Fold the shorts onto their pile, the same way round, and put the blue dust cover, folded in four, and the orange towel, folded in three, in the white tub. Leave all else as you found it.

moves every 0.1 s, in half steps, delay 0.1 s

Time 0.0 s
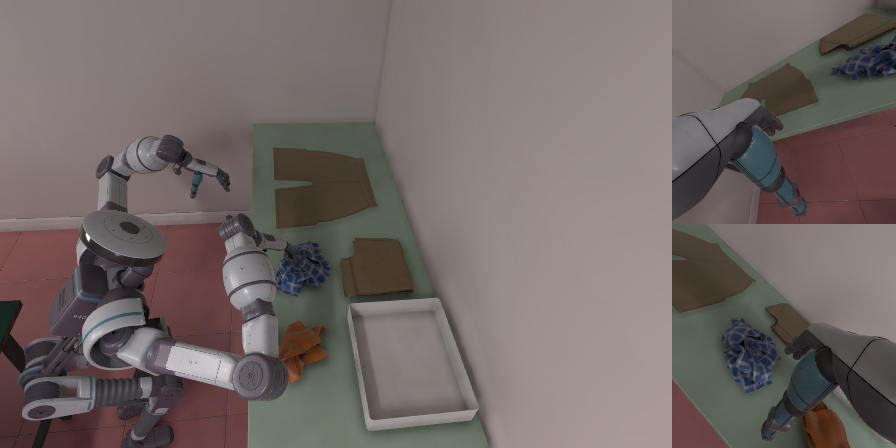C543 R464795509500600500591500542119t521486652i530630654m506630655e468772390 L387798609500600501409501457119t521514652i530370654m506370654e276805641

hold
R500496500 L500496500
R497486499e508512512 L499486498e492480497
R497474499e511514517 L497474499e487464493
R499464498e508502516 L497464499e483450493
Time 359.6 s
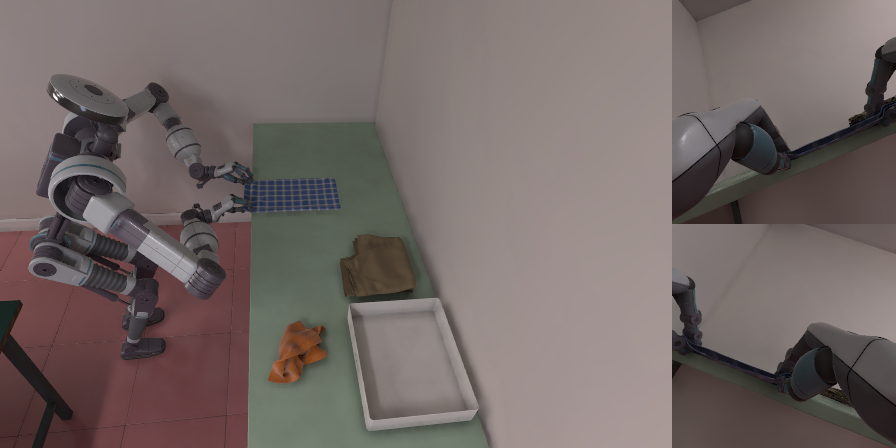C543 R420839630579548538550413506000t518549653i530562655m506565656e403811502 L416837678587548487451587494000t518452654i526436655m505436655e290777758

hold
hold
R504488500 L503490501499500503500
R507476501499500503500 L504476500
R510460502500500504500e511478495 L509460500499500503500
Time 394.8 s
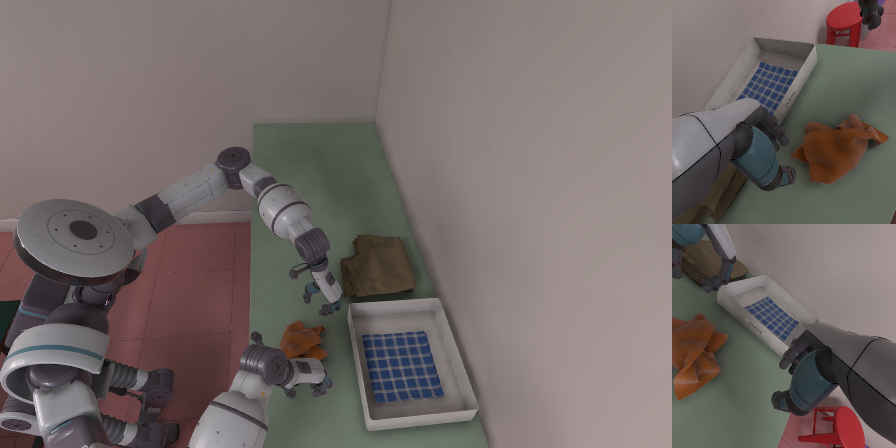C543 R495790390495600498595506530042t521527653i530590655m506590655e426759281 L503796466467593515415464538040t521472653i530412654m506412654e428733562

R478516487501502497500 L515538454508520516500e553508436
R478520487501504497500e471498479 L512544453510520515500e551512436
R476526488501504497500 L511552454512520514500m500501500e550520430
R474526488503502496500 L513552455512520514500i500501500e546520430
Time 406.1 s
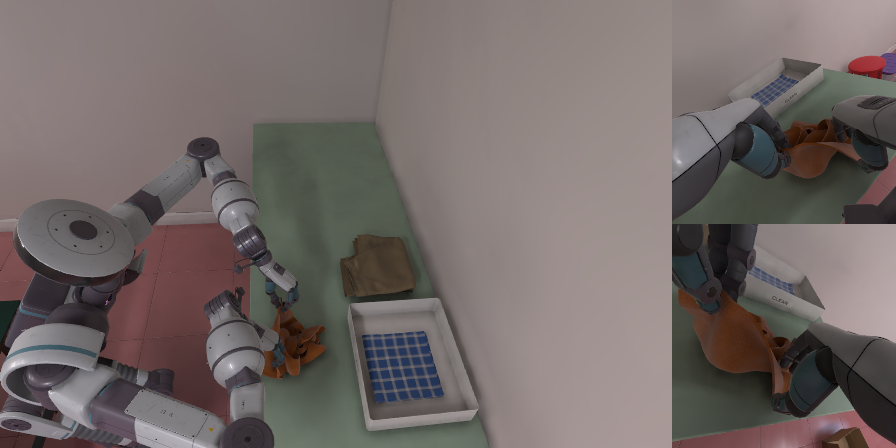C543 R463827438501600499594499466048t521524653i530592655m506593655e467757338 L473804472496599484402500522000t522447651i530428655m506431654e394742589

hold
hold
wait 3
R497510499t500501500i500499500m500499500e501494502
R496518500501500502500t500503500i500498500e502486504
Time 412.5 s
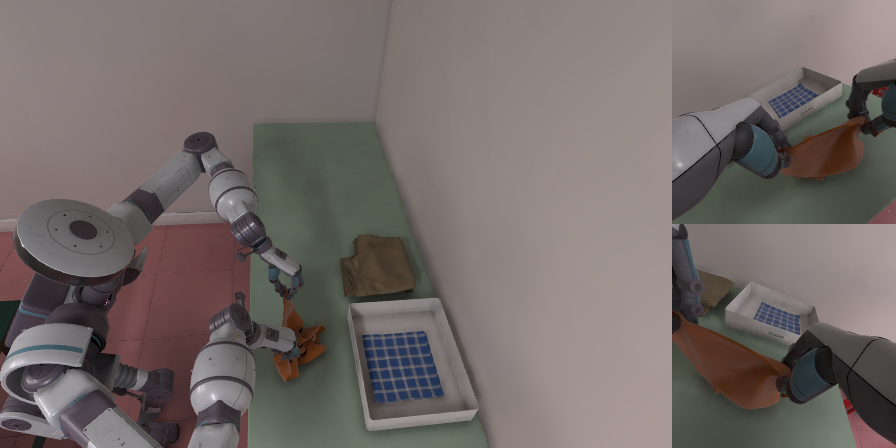C543 R478800426504598517600497493000t524552651i529573654m506570653e447733304 L478787473502598478400503505000t522447651i530428655m506431654e394736589

R521454492505490497500 L510470502499494498500
R519452493507490496500i500485495 L510468502499494498500
R515452495505492497500e477486476 L509468500499494498500
R515454495504494498500e481480485 L509468500499494498500
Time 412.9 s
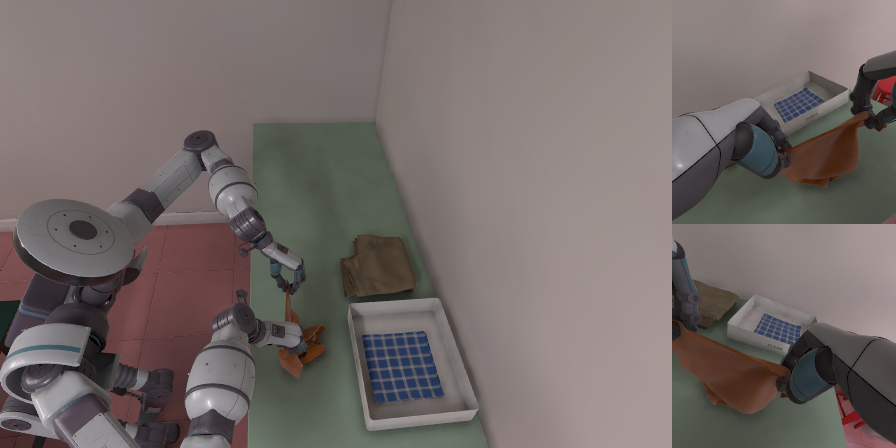C543 R483789425505598521600495500000t524551651i529572654m506570653e441731298 L480781473504597478400505500000t522447651i530428655m506431654e394734588

R515452499504496498500t500517493m500495498 L510466502498496496500
R515452499504496498500 L510464502500496496500
R514450497503496496500 L507464501
R513450496503496496500 L506462499501496497500
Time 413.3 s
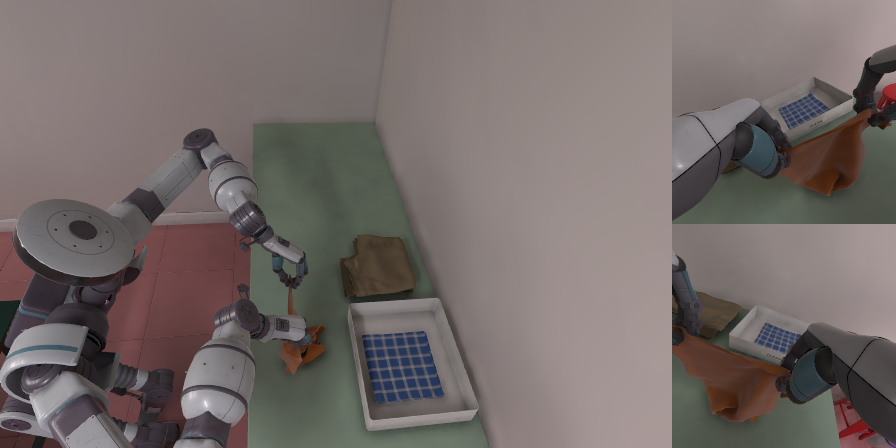C543 R486779424505597524600494503000t524551651i530572654m506569653e438727296 L482773473507597477400507497000t522447651i530428655m506431654e395731587

R512450496503496496500e488480495 L507460501500496496500e496480497
R513450498503496496500 L510458502
R511448499503496496500 L508458503499496498500
R513450498 L508458503499496498500
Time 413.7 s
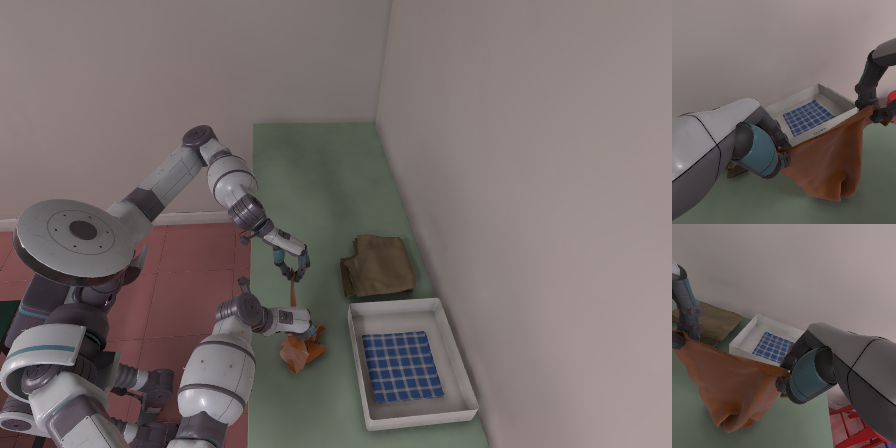C543 R489768424507596525599491506000t524551651i530572654m506569653e436724294 L483765473510597477401509495000t522447651i530428655m506431654e395727586

R513450498504498498500 L510456502500496496500
R511450499503496496500e490482498 L510454502500496496500
R511450499503496496500e490480498 L509454500e501476493
R511448499503496496500 L507454501501496497500
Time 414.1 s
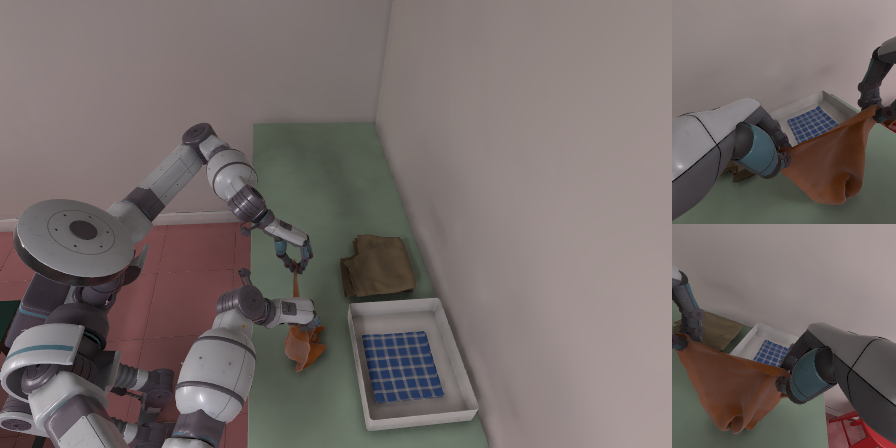C543 R491757424508596527599489509000t524551651i530572654m506569653e434721294 L485755473513596477401511491000t522447651i530428655m506431654e396724585

R508452498 L508454503
R508458498501498497500 L507460501501498497500
R507468501501498497500 L507470501499498498500
R504478500502498499500 L505478502499498498500
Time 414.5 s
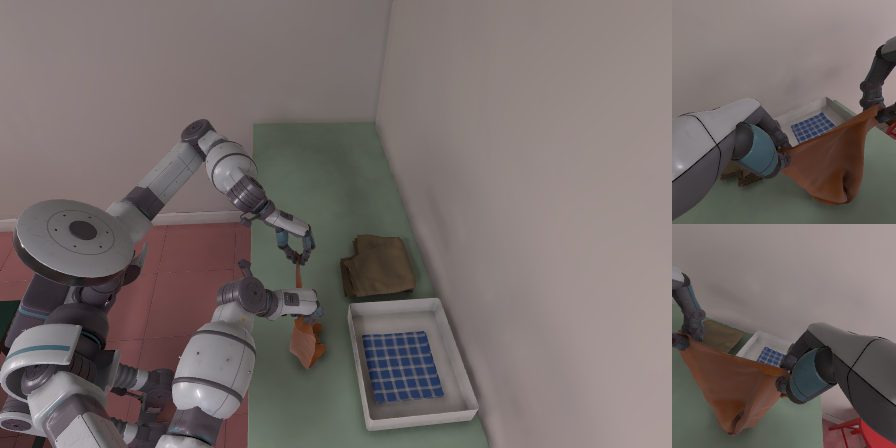C543 R493747424509595528599487511000t524551651i530572654m506569653e433718294 L487746473515596478401513489000t522447651i530428655m506431654e397720583

R502488499 L501488502
hold
hold
hold
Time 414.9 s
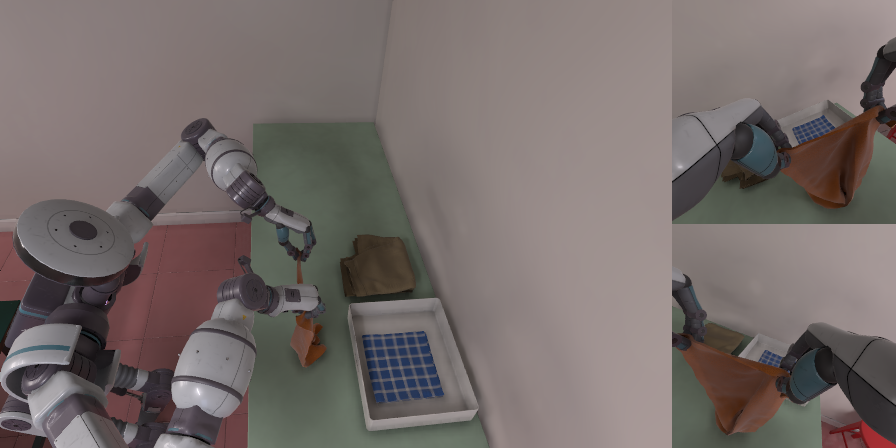C543 R494744424509595529598487512000t524551651i530572654m506569653e433717294 L487742473516596477402514489000t521447651i530428655m506431654e397719583

hold
hold
R500500500
hold
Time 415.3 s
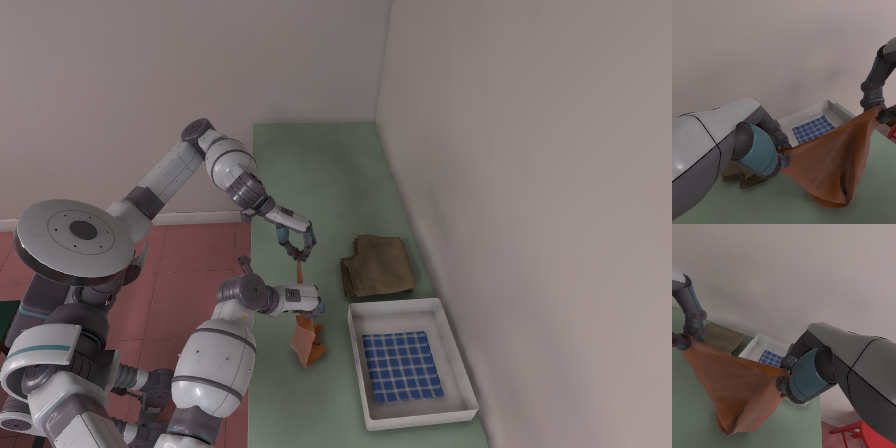C543 R494744424509595529598487512000t524551651i530572654m506569653e433717294 L488742474516596477402514488000t521447651i530428655m506431654e397719583

hold
hold
hold
hold
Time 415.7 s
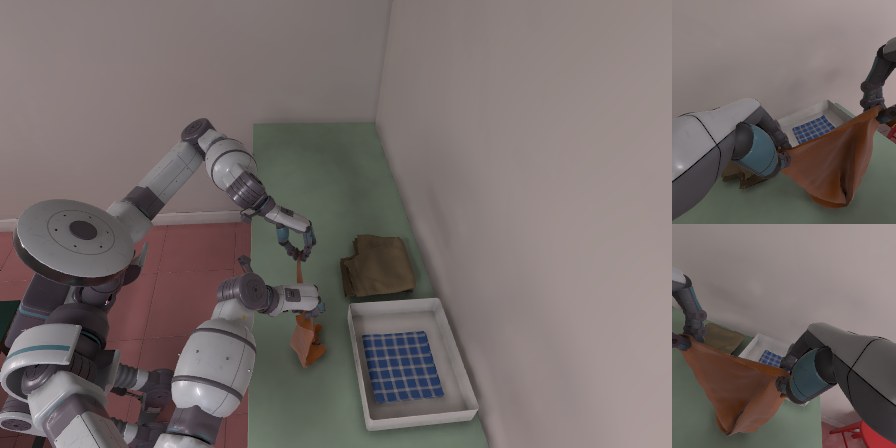C543 R494744424510595529598487512000t524551651i530572654m506569653e433717294 L487742474516596477402514488000t521447651i530428655m506431654e397719583

hold
hold
R503490501 L503490501501500497500
R505478502501500497500e496488502 L504478500e498486496
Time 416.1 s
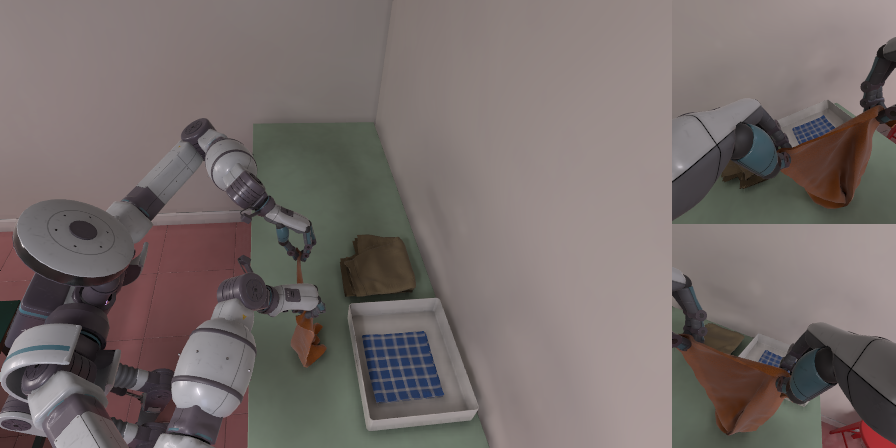C543 R494744424509595529598487512000t524551651i530572654m506569653e433717294 L488742474516596477402514488000t521447651i530428655m506431654e397719583

R505464502502500495500e496482504 L506464499500500496500e499480494
R505454502501500493500e498482505 L508454498502498495500e501480493
R508444503501500493500e503488510 L511444499501498493500e503478492
R508440503501498493500e513502512 L511440499501500493500e512490487
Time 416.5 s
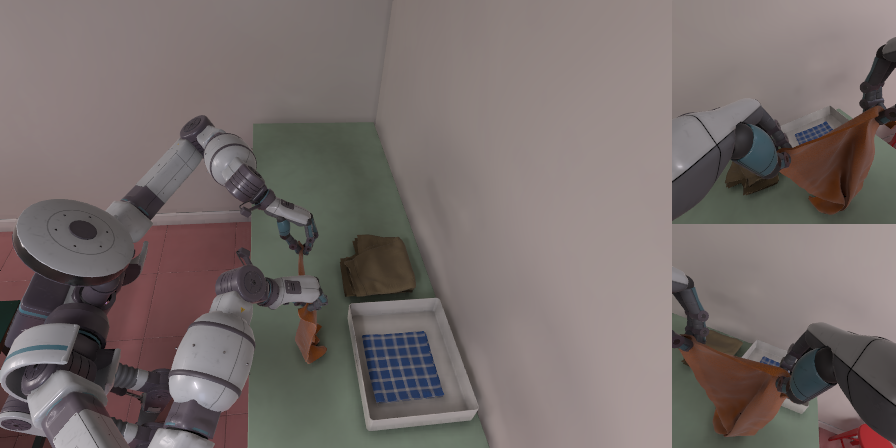C543 R495735424513595529598483512000t524551651i530572654m506569653e433714295 L489734473520596478402517488000t521447651i530428655m506431654e397715581

R510438502501498493500e511498513 L512436501501500493500e518502491
R510438502502500495500 L512438501502500495500
R508436503502500495500 L510436502502500495500
R507436501501500493500e508488516 L507434501501500493500
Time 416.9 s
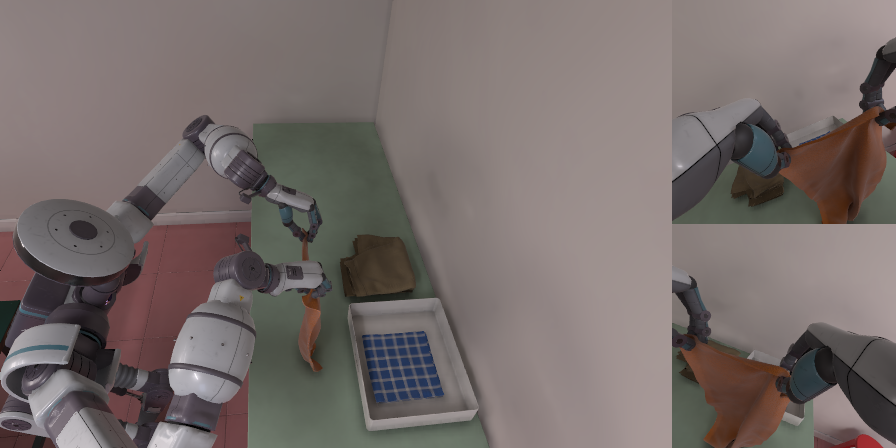C543 R498721425517594530597478512000t524551651i530572654m506569653e435712298 L492720473524595479403522488000t521447651i530428655m506431654e400714579

R507434501501500493500e516498519 L507434501501500493500e514494488
R507436501501500493500 L507438501501500493500e519500488
R510438502501500493500 L510440502499500494500
R507438501501500493500 L510438502501500493500
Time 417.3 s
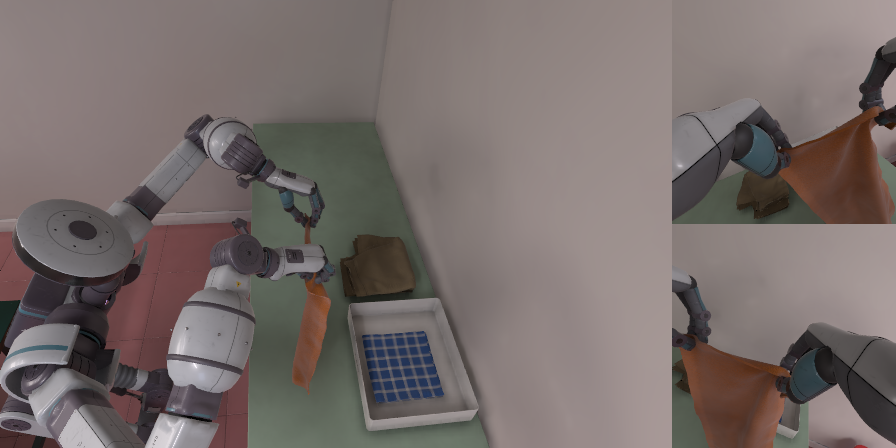C543 R499707425522593531596473512000t524552651i530572654m506569653e437710301 L494706474528594479404526488000t521447651i530428655m506431654e403711576

R504440500502500495500e512492519 L504438500
R503444501502500495500e517500521 L503446501502498495500e511486486
R504460500e513498516 L504460500e516498487
R504474500501500497500 L504474500500500496500e516506492
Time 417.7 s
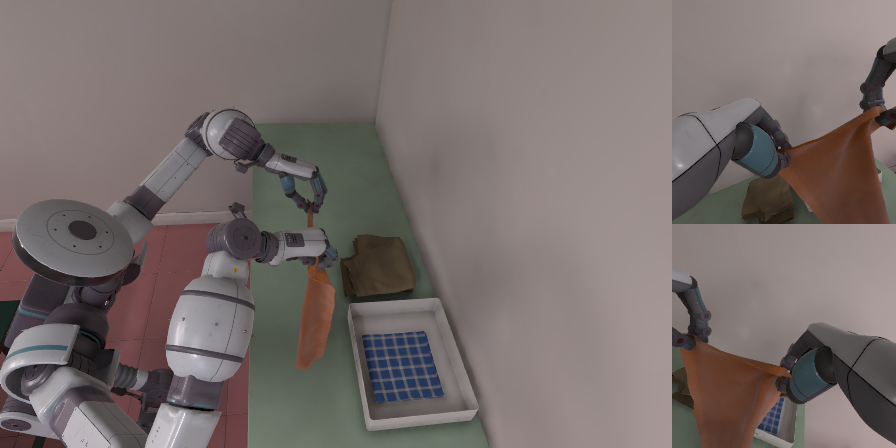C543 R501695425525592531595470512000t524552651i530572654m506569653e439708305 L495693474532593480405530488000t521447651i530428655m506431654e405707573

R503486501 L503486501
hold
hold
hold
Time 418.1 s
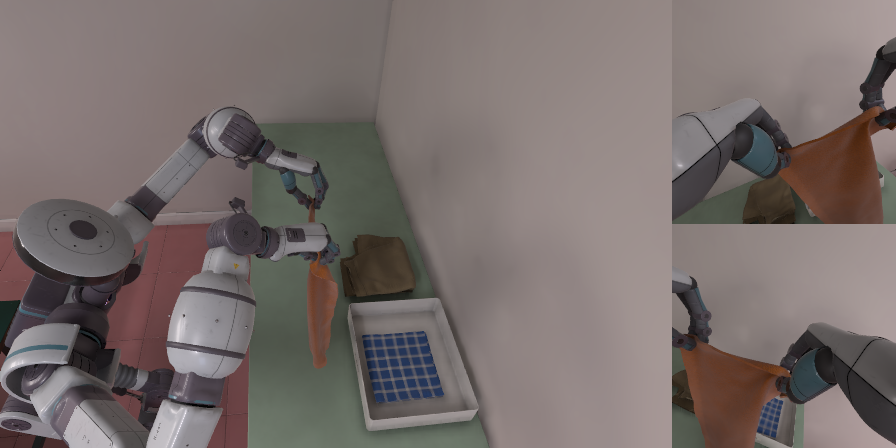C543 R501692425526591531594469512000t524552651i530572654m506569653e439707306 L495691474533592480406531488000t521447651i530428655m506431654e407708572

hold
hold
hold
hold
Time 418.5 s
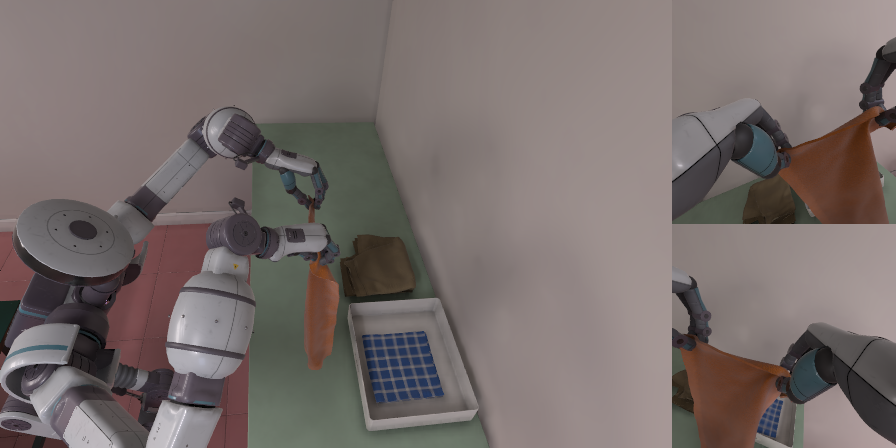C543 R501692425526591532594469512000t524552651i530572654m506569653e439707306 L495691474533592480406531488000t521447651i530428655m506431654e407708572

hold
hold
hold
hold
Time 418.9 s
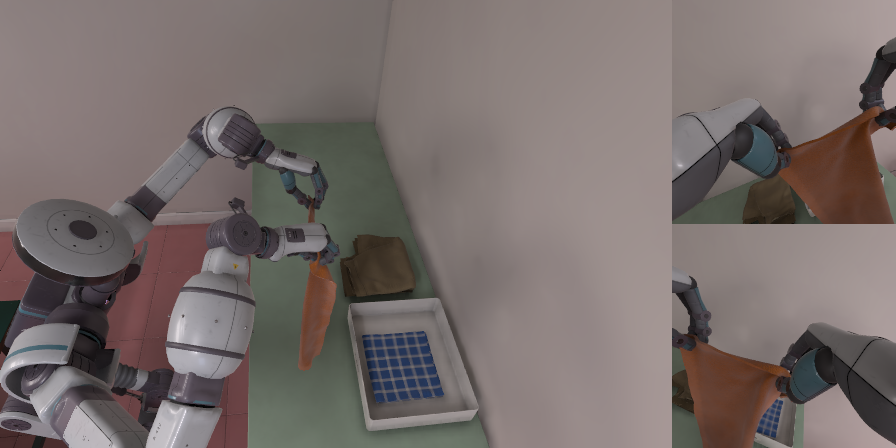C543 R501692425526591532594469512000t524552651i530572654m506569653e439707306 L495691474533592480406531488000t521447651i530428655m506431654e407708572

hold
hold
hold
hold
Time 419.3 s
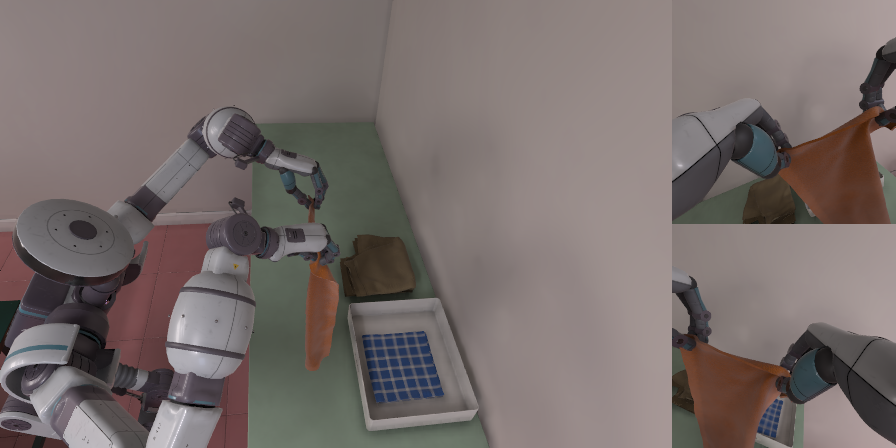C543 R501692425526591532594469512000t524552651i530572654m506569653e439707306 L495691474533592480406531488000t521447651i530428655m506431654e407708572

hold
hold
hold
hold
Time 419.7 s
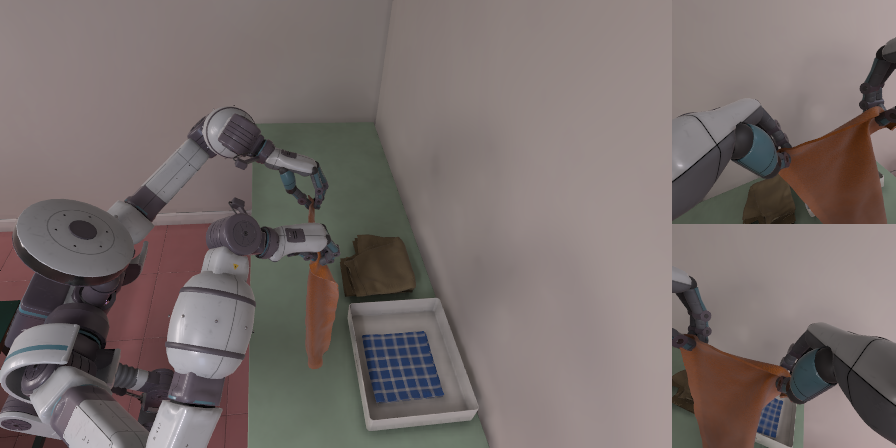C543 R501692425526591532594469512000t524552651i530572654m506569653e439707306 L495691474533592480406531488000t521447651i530428655m506431654e407708572

hold
hold
hold
hold
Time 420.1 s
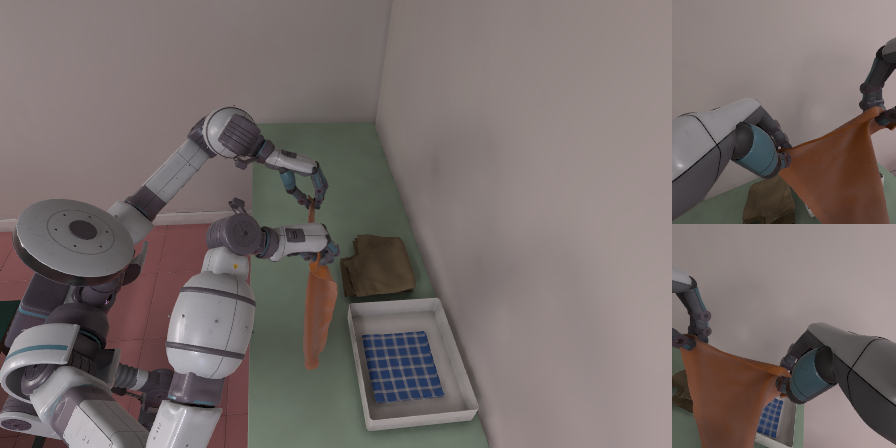C543 R501692425526591532594469512000t524552651i530572654m506569653e439707306 L495691474533592480406531488000t521447651i530428655m506431654e407708572

hold
hold
hold
hold
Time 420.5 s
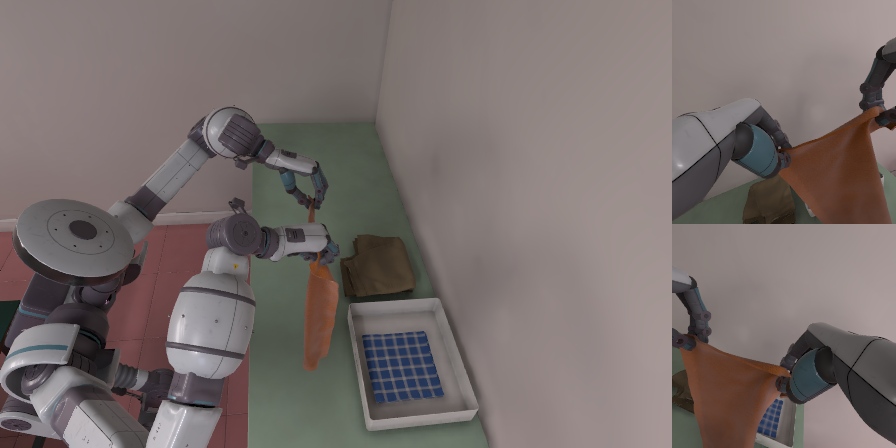C543 R501692425526591532594469512000t524552651i530572654m506569653e439707306 L495691474533592480406531488000t521447651i530428655m506431654e407708572

hold
hold
hold
hold
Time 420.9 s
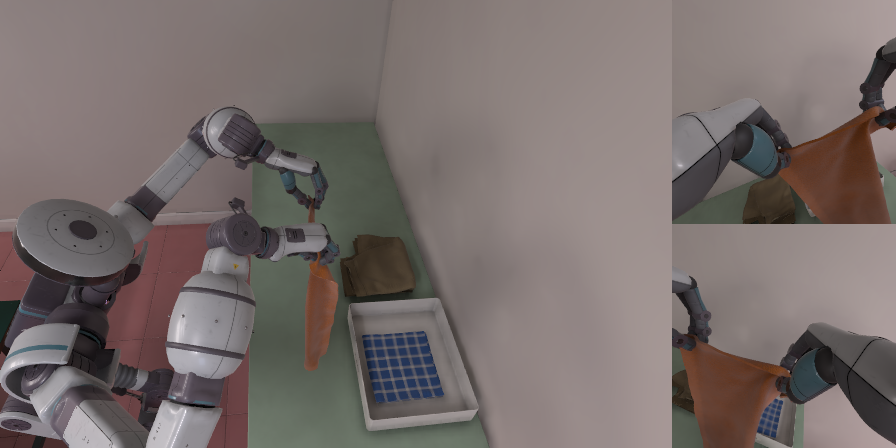C543 R501692425526591532594469512000t524552651i530572654m506569653e439707306 L495691474533592480406531488000t521447651i530428655m506431654e407708572

hold
hold
hold
hold
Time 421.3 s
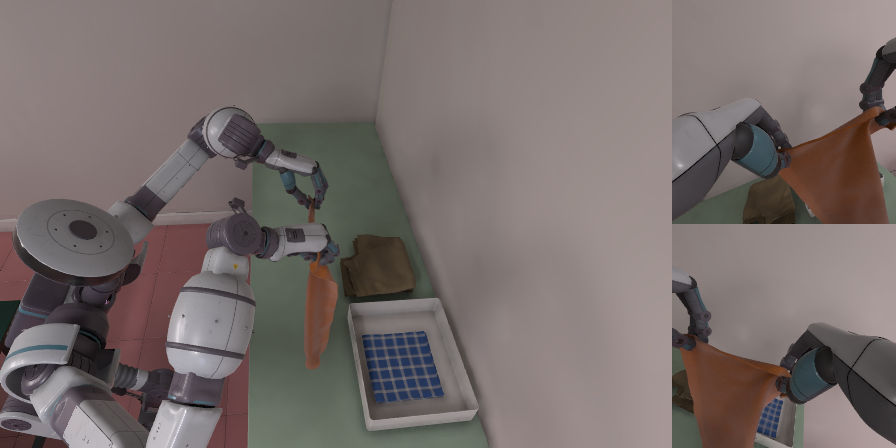C543 R501692425526591532594469512000t524552651i530572654m506569653e439707306 L495691474533592480406531488000t521447651i530428655m506431654e407708572

hold
hold
hold
hold
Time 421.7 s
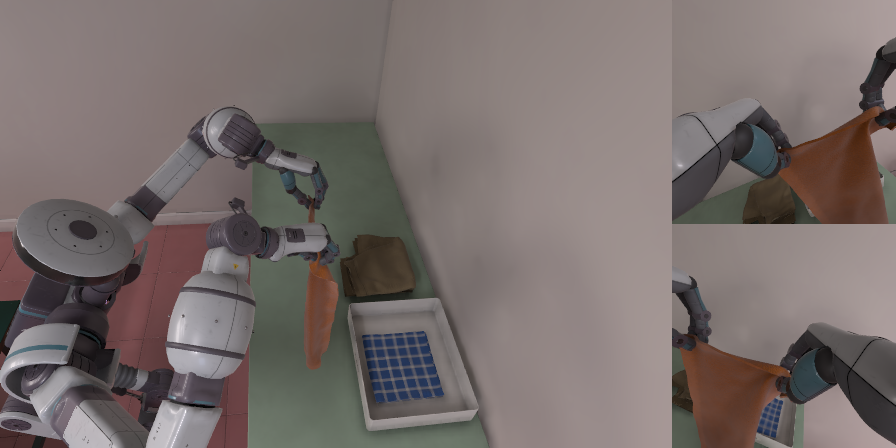C543 R501692425526591532594469512000t524552651i530572654m506569653e439707306 L495691474533592480406531488000t521447651i530428655m506431654e407708572

hold
hold
hold
hold
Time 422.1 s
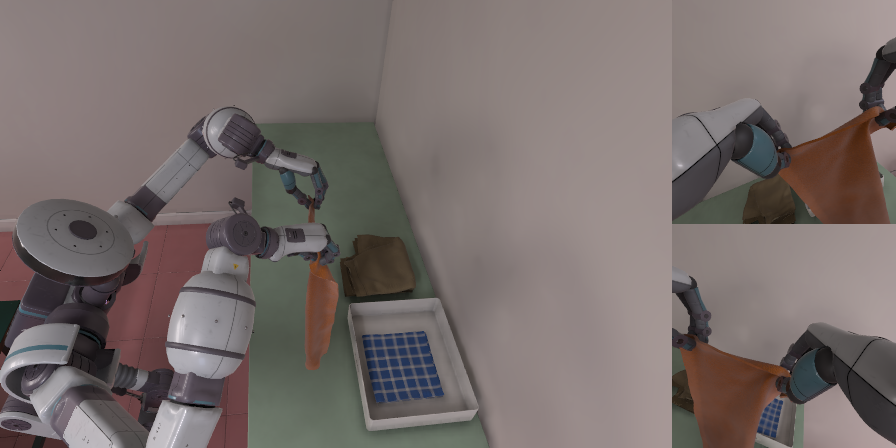C543 R501692425526591532594469512000t524552651i530572654m506569653e439707306 L495691474533592480406531488000t521447651i530428655m506431654e407708572

hold
hold
hold
hold
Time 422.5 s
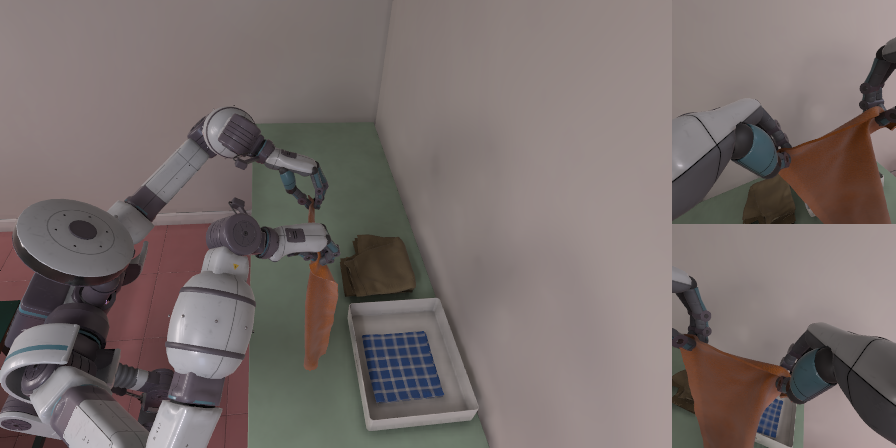C543 R501692425526591532594469512000t524552651i530572654m506569653e439707306 L495691474533592480406531488000t521447651i530428655m506431654e407708572

hold
hold
hold
hold
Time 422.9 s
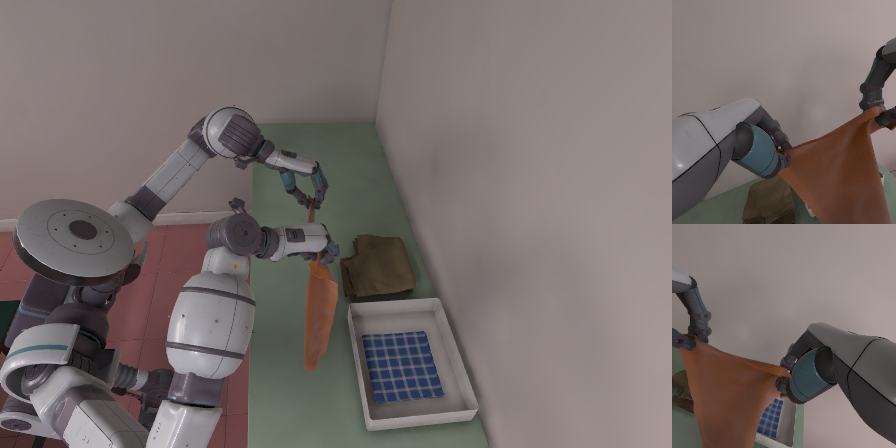C543 R501692425526591532594469512000t524552651i530572654m506569653e439707306 L495691474533592480406531488000t521447651i530428655m506431654e407708572

hold
hold
hold
hold
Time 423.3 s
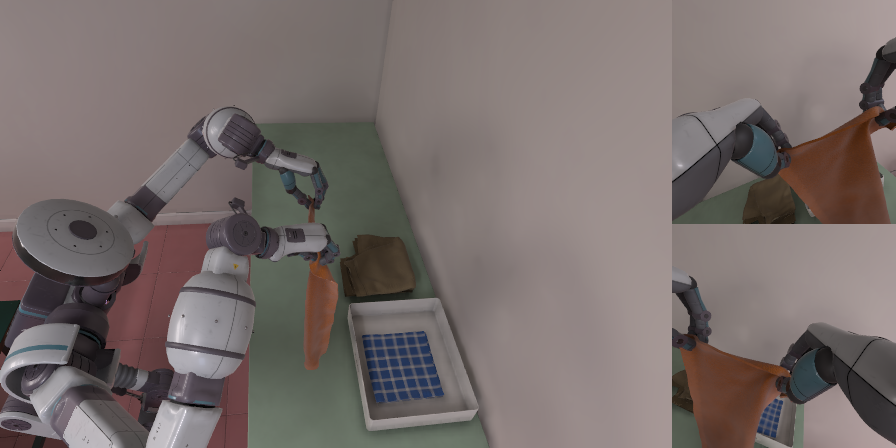C543 R501692425526591532594469512000t524552651i530572654m506569653e439707306 L495691474533592480406531488000t521447651i530428655m506431654e407708572

hold
hold
hold
hold
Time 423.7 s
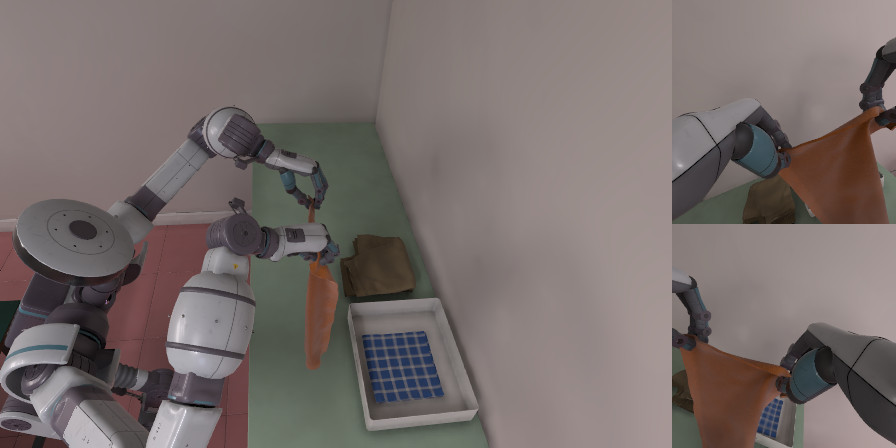C543 R501692425526591532594469512000t524552651i530572654m506569653e439707306 L495691474533592480406531488000t521447651i530428655m506431654e407708572

hold
R500500500500502500500 L502498499
R500498500500506500500 L503496501
R502498499502508499500 L503492501500502500500
R503498501504510500500 L501492502
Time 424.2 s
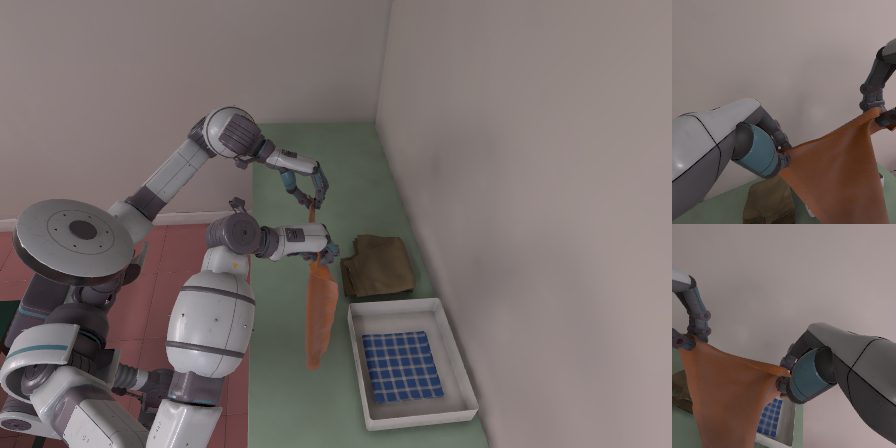C543 R501692425527591531595469510000t524552651i530572654m506569653e439706306 L495691474533592480406531488000t521447651i530428655m506431654e407708572

R503498501504512500500 L502490499500502500500
R503498501503512501500m500495498 L504490498
R500498500503512501500 L504490500501502502500
R501496502504514500500 L503490501503504501500
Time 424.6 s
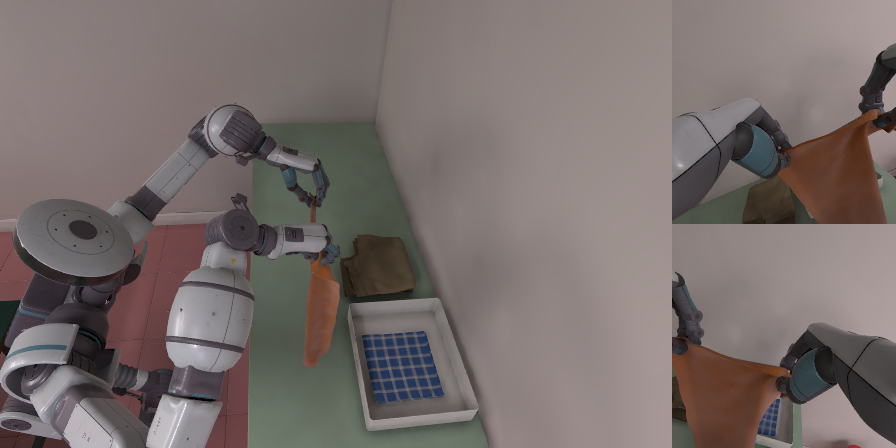C543 R502692425529591531595469502000t524552651i530572654m506569653e440705308 L496689474533592479406531490000t521447651i530428655m506431654e408707571

R503496501504514500500 L503488501
R501498502504514500500 L503488501500502500500
R503498501503514501500 L503490501500502500500
R503498501503512501500 L504490500500502500500
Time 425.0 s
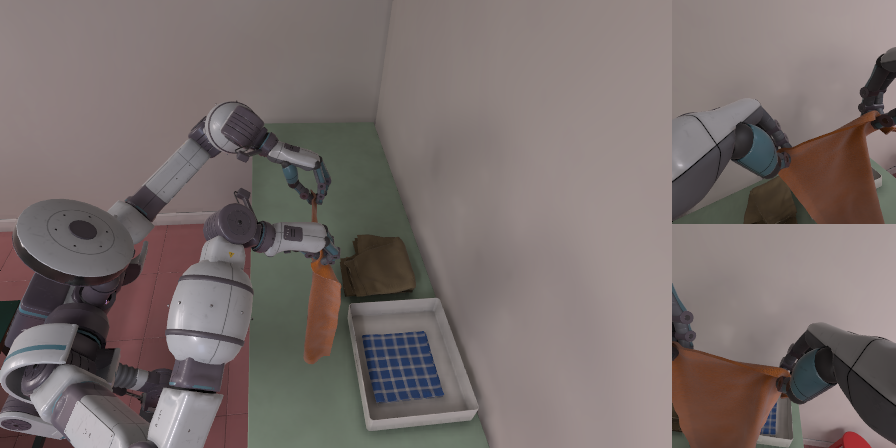C543 R502691426532590531595470491000t524552651i530572654m506569653e440703310 L497686474532593480405531492000t522447651i530428655m506431654e408706570

R503498501504512500500 L504490500500502500500
R503500501504514500500 L502490499
R503498501503512501500 L502490499502502499500
R501498502503510501500 L503490501
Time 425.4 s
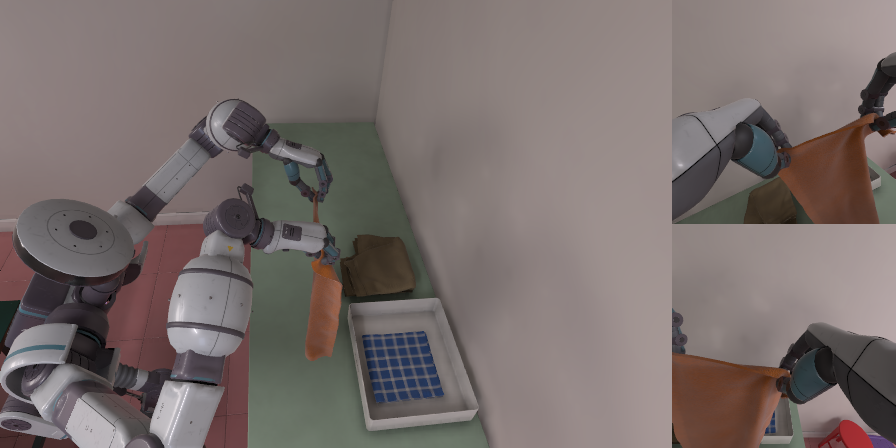C543 R503691426534589531594470481000t523552651i530572654m506569653e441701312 L497684474531593479405530493000t522447651i530428655m506431654e409706569

R500498500503508501500 L503492501500502500500
R502498499502508499500
Re496492502 L502498499
L500498500
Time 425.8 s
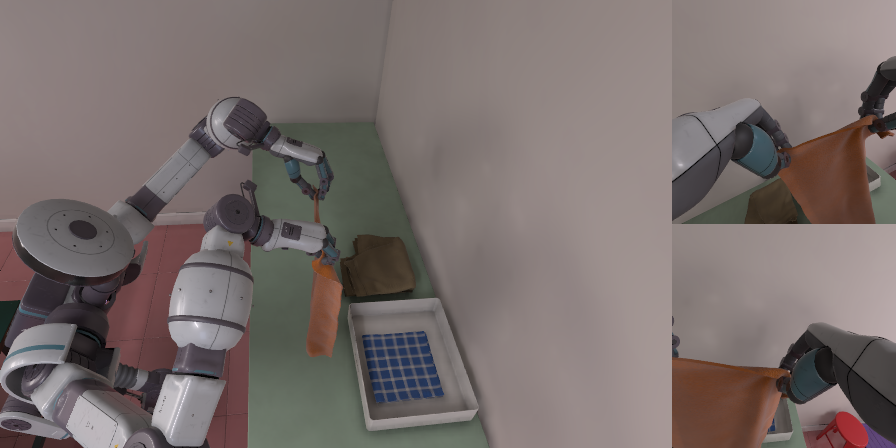C543 R504691426536588530592471474000t523552651i530572654m506569653e441700314 L498683474531593479405531495000t522447651i530428655m506431654e409705569

hold
hold
hold
hold
